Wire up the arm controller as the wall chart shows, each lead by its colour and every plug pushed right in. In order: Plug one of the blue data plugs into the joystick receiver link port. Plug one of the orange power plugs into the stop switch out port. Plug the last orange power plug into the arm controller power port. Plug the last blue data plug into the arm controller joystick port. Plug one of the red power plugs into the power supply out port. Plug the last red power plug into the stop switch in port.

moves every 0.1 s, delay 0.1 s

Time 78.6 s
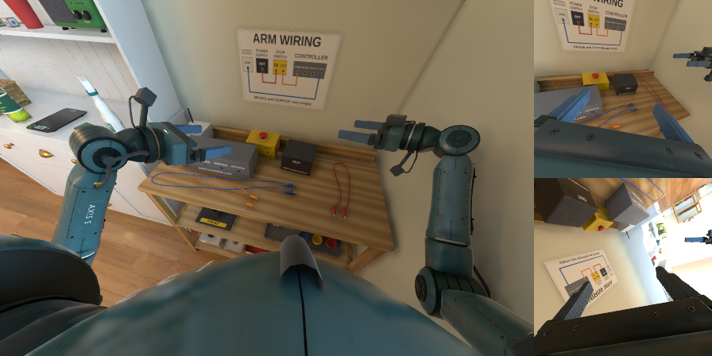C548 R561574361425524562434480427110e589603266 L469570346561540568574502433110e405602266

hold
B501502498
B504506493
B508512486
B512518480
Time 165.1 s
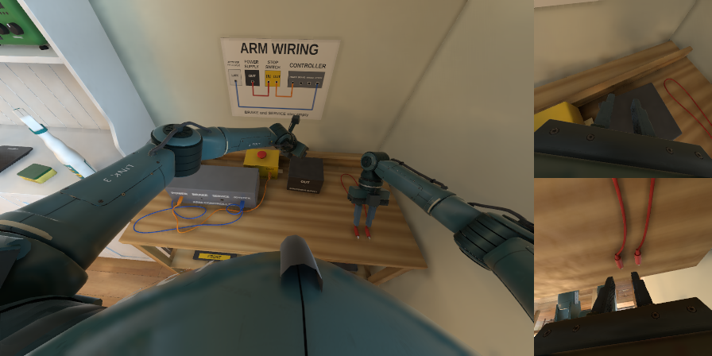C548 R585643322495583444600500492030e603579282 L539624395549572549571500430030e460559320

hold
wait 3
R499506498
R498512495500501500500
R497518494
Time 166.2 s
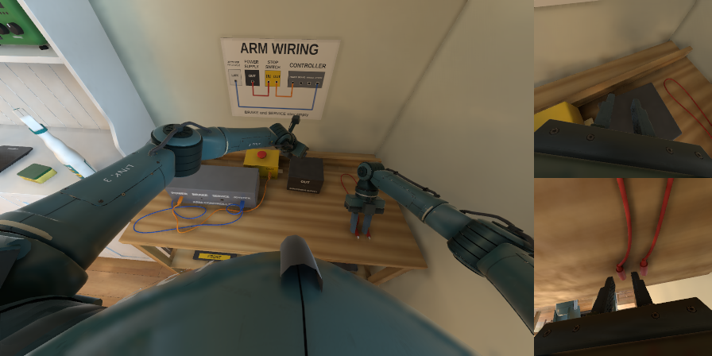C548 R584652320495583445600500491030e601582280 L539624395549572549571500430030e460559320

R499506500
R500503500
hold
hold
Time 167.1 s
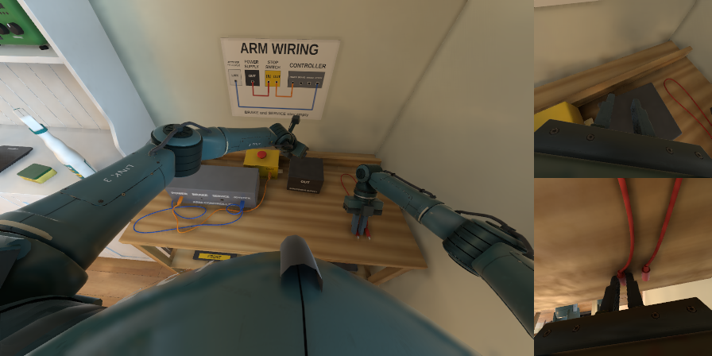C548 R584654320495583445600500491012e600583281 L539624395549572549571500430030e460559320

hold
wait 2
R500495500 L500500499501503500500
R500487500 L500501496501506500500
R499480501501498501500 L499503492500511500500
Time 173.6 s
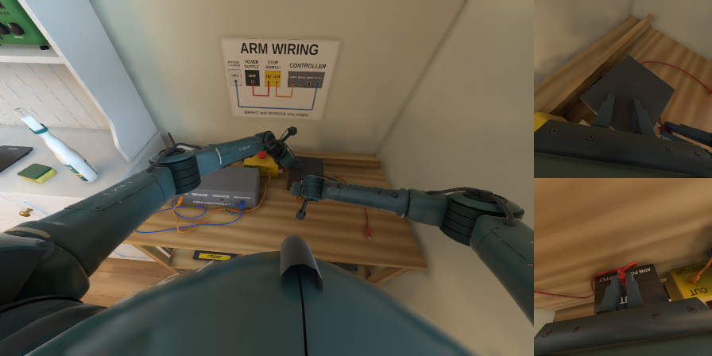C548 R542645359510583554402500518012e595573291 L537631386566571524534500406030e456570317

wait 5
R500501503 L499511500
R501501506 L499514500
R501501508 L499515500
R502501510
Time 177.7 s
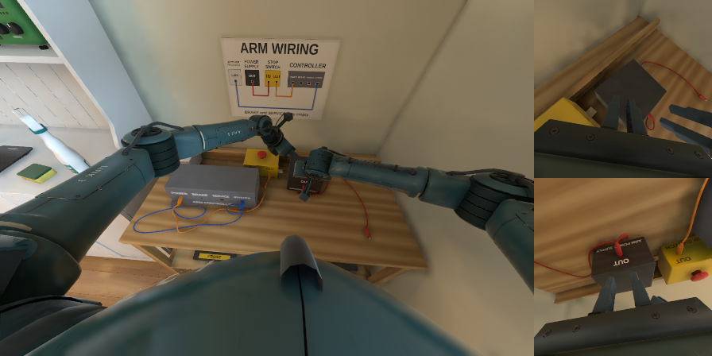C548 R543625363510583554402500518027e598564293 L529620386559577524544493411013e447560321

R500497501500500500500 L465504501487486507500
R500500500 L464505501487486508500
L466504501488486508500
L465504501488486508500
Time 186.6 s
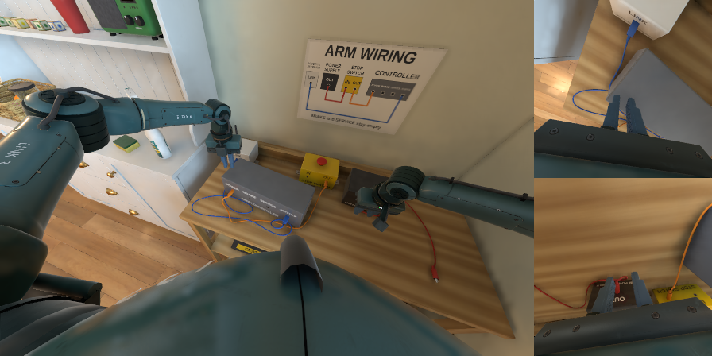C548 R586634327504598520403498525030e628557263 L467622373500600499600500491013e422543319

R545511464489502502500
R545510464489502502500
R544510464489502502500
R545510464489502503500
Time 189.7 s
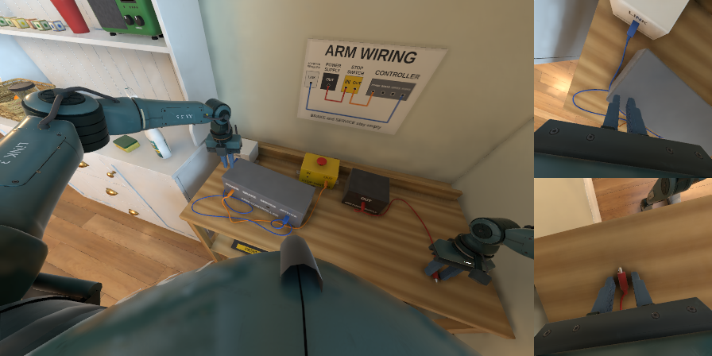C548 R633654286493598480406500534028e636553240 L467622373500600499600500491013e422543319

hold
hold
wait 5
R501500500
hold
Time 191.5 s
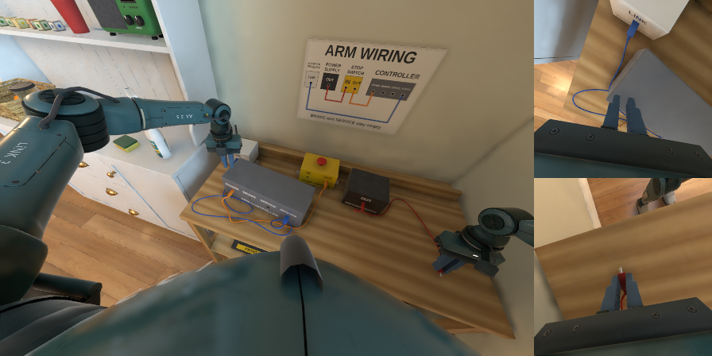C548 R631645289493598482409501542011e637550237 L467622373500600499600500491013e422543319

R480495518501519496500
R480495519501519497500
R480495519501519497500
R480496518501520496500
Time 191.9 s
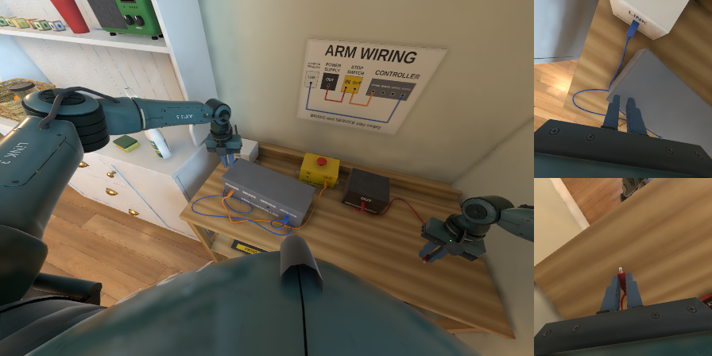C548 R623643296493599485424505565011e636551241 L467622373500600499600500491013e422543319

R481495518502520496500
R480495518502519497500
R480495518502519497500
R480496518501520497500e495502518
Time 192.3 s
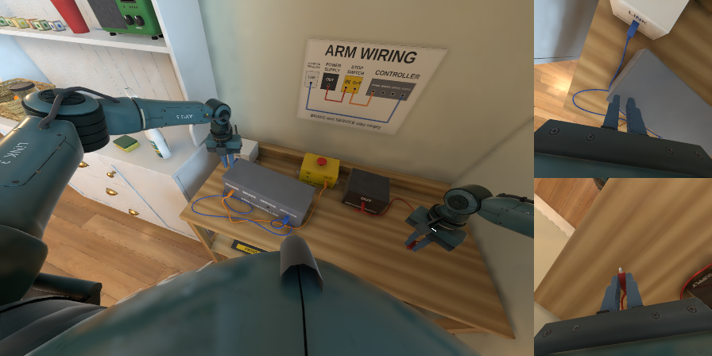C548 R615641304495599489446507584011e635553246 L467622373500600499600500491013e422543319

R481495518501520498500e495501517
R481495518502520498500e495502515
R481495518502519498500e494504516
R480495519502520498500e494503516
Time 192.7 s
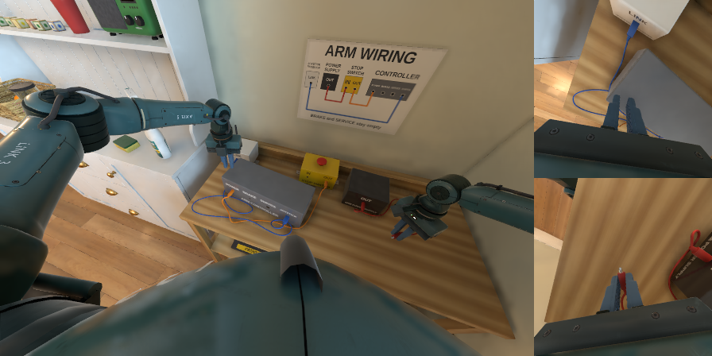C548 R607639312496600492472507596011e633554253 L467622373500600499600500491013e422543319

R480495518502520498500
R480496518502520498500
R481495518502519499500
R481495518502519499500
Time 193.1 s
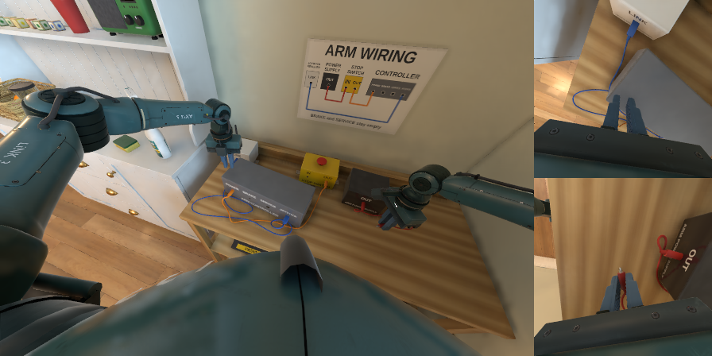C548 R598637320498600496501504600011e630555259 L467622373500600499600500491013e422543319

R481495518502520498500
R480495519502520498500
R480495519502520499500
R480496518502519500500
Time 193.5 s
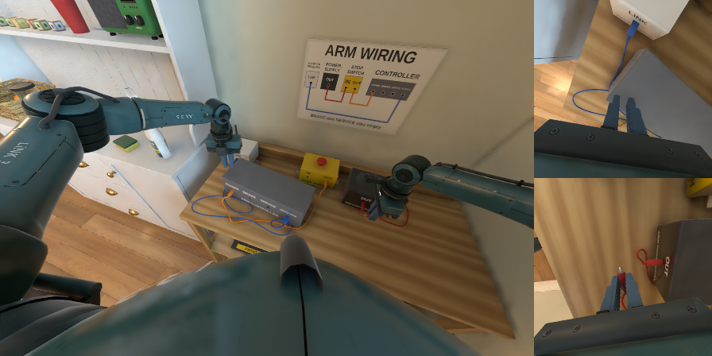C548 R590635327499600499529501596011e626557267 L467622373500600499600500491013e422543319

R481496518503520500500
R480495518503520500500
R480495518503520500500e487499518
R481495518503519500500e487500517
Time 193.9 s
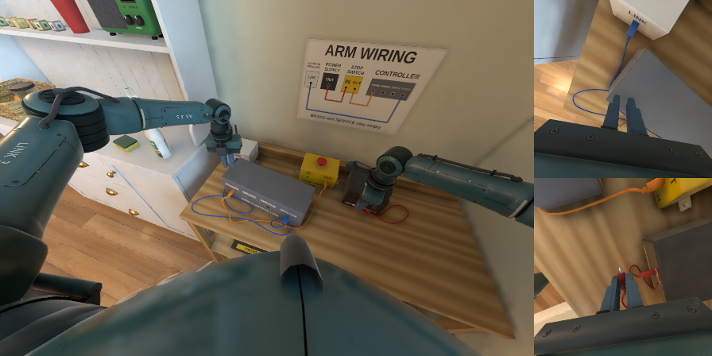C548 R582633335500600503555498584011e622559273 L467622373500600499600500491013e422543319

R481495519503519500500e486502516
R481495518502520501500e485504516
R480495518502520501500e484502516
R480495518503520500500
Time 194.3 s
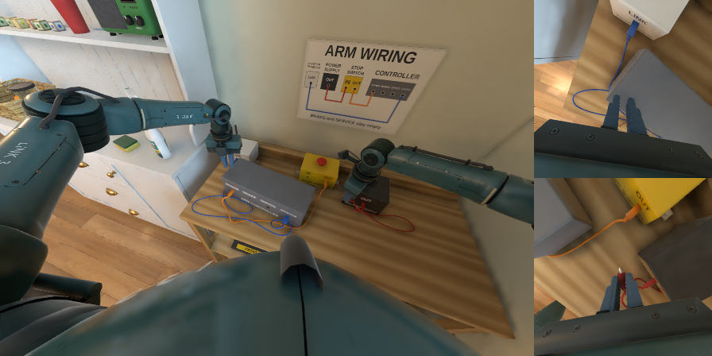C548 R574631343501600506576495565011e616559280 L467622373500600499600500491013e422543319

R480495519503520500500
R481495518503519501500
R481495518503519502500
R480495518504519502500
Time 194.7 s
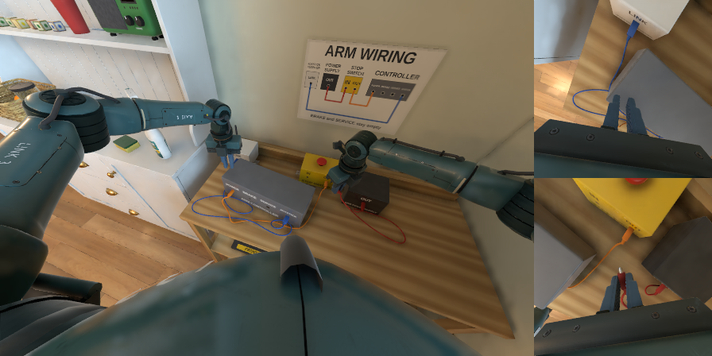C548 R566630350503600509591493541011e608561287 L467622373500600499600500491013e422543319

R480495518504519502500
R480495518503519502500
R480495519503520502500
R480495519504520502500
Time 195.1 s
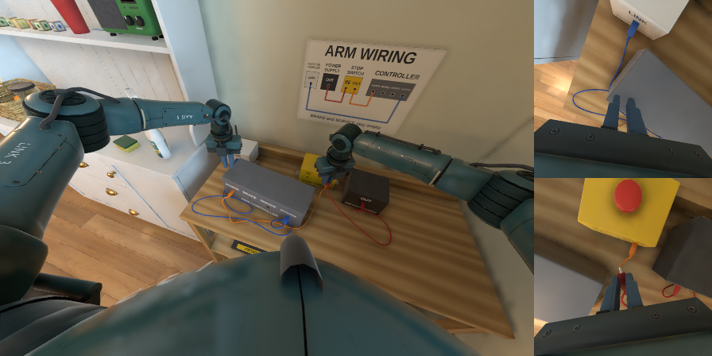C548 R558628358504599513599495514011e601562292 L467622373500600499600500491013e422543319

R481495518504519502500e479499512
R481496517503518502500e478497512
R482498517503518502500
R485502514503515502500
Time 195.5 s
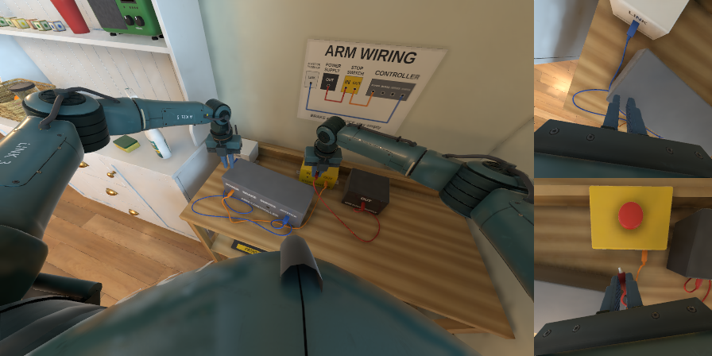C548 R550626366505598517599497485011e591561298 L467622373500600499600500491013e422543319

R488507511503512502500
R492515507502508501500
R495521505501505500500
R498525502
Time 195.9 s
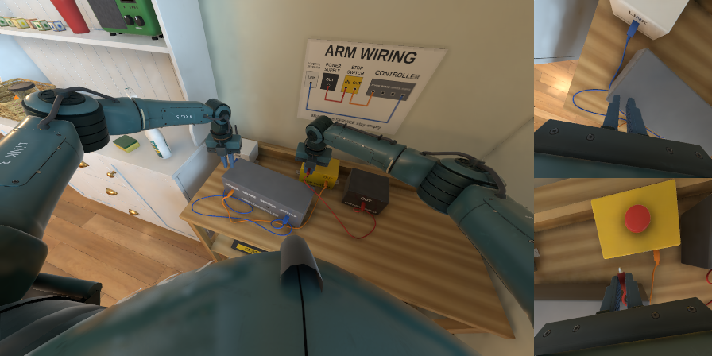C548 R545628371506598519595500467011e584563300 L467622373500600499600500491013e422543319

R500526501
R500528500
R500526500
R499519499
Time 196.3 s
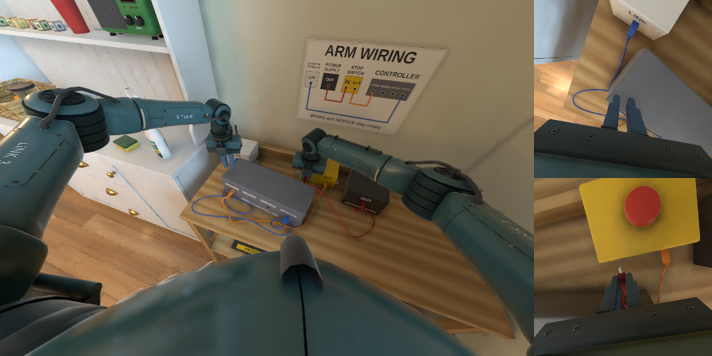C548 R544639371507598519594500466011e579568299 L467622373500600499600500491013e422543319

R500512500
hold
R500502500
hold
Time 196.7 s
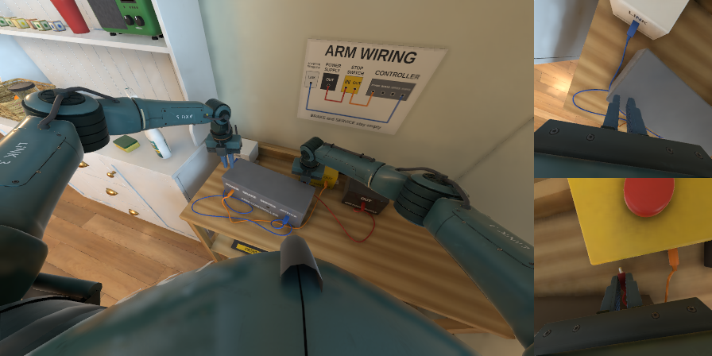C548 R544645371507598519594500466011e577571299 L467622373500600499600500491013e422543319

hold
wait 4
R502500502
R503500503
R504500505
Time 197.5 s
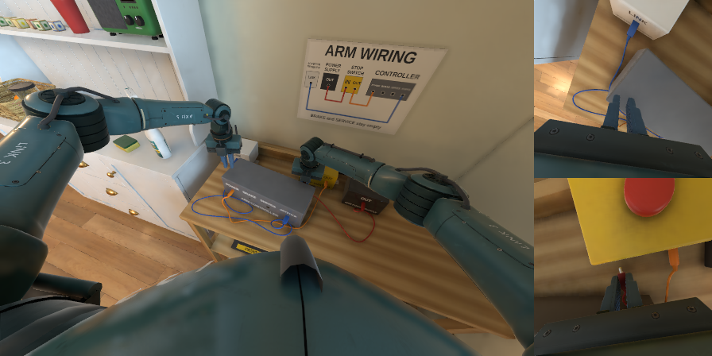C548 R544645371507598519594500466011e577571299 L467622373500600499600500491013e422543319

R505500506
R505500507
R504500506
R503500506
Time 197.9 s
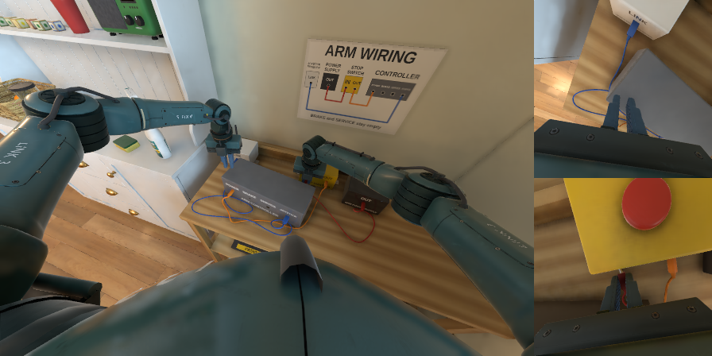C548 R546645374507598519594500466011e575571299 L467622373500600499600500491013e422543319

R502500508
R503500510
R504500511
R504500512
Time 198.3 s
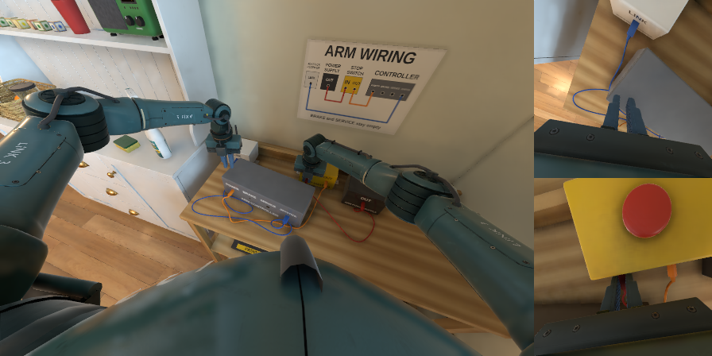C548 R547646376507598518594499466011e572571301 L467622373500600499600500491013e422543319

R504500512
R503500509
hold
hold
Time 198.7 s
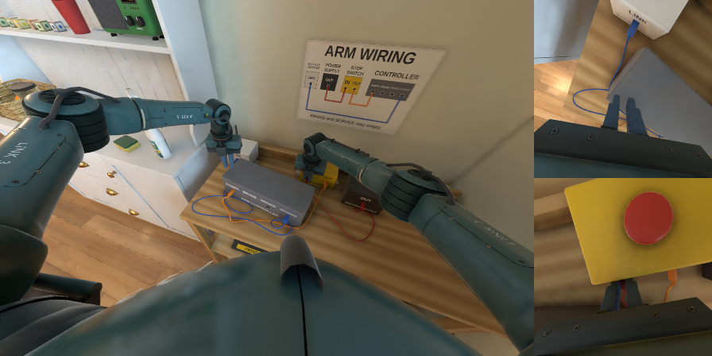C548 R547646377507598517594499466012e570570301 L467622373500600500600500491013e422543320

R501499504
R499499499
R498499498
hold
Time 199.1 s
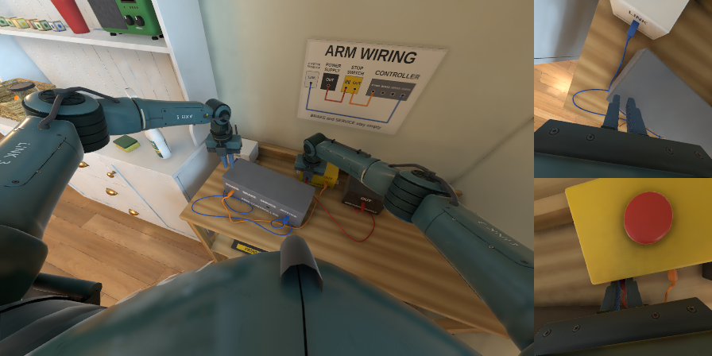C548 R547645376507598518594499466012e572570300 L467622373500600499600500491013e422543319

hold
hold
R498498498500499501515 L500500500500500500527
hold
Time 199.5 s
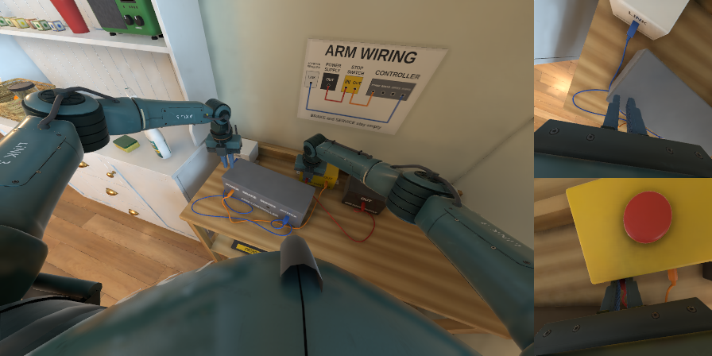C548 R547646376507598519594500466012e573571300 L467622373500600499600500491013e422543319

hold
hold
hold
hold
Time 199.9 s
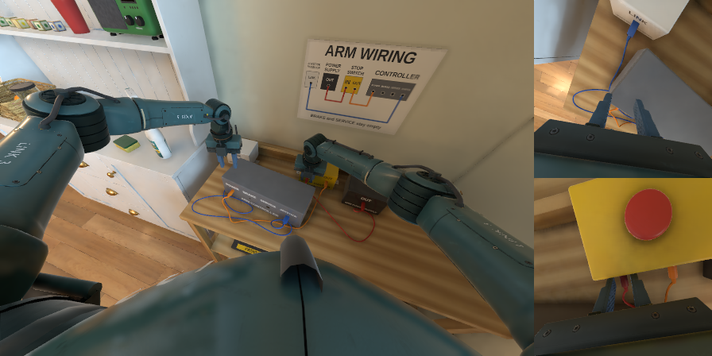C548 R547645376506598520594501466027e574571300 L467622373500600499600500491040e422543319

L500499499
R500495500e502494502 L499497496
R500489499 L498493491
R500478498500501500500 L497486483
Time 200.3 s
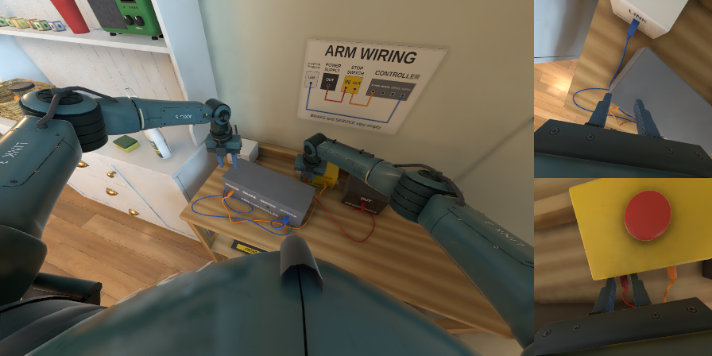C548 R547644376506598520594500467027e574570300 L467622372500600499600500491040e421543319

R500469497 L497480476
R500460496 L496477474
R500458492 L496479475
R501460484 L497485481
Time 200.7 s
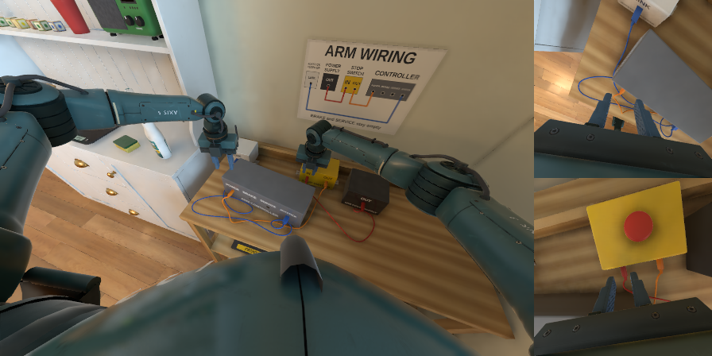C548 R547630374507598520594501466027e580565300 L465613363500600500600500491040e413537316

R503464476e529483495 L498490488
R504469471
R503475472 L500498498
R502483479
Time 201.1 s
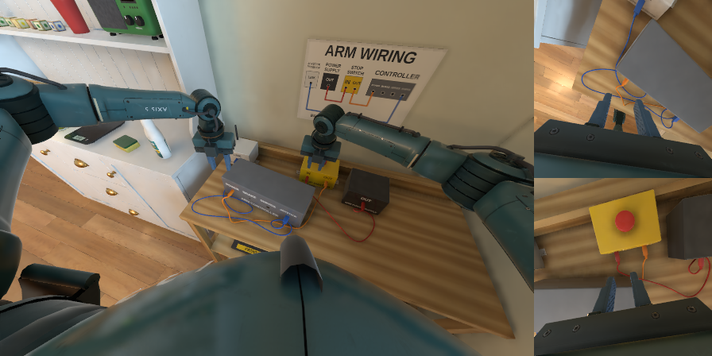C548 R548615364507598520594501466027e592558298 L465610358500600500600500491040e409534313

R501490487499500499500
R501496493
R500499498
hold
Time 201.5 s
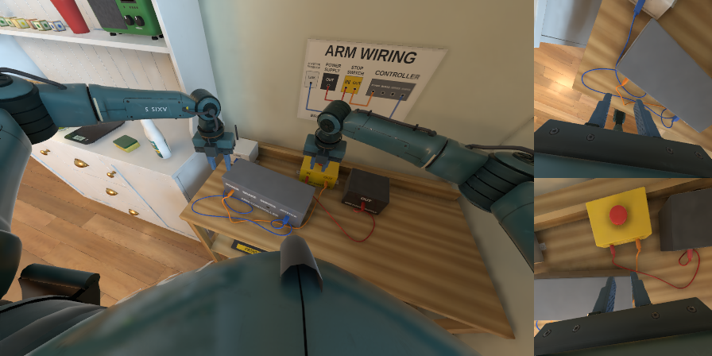C548 R548611359507598519594500466027e597556296 L465610358500600499600500491040e409534313

hold
hold
hold
hold
